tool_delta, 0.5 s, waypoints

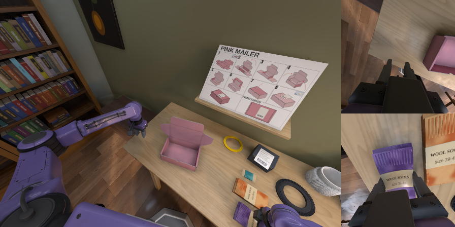R 394 747 17, 0 100 0, 63 0 78, 71. L -186 612 422, 0 100 0, 94 0 -33, 35. Base. Camera 768, 0 71 70, 100 0 0

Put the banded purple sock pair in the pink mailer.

R500503419519504500499 L501501501500500501500 B500500500
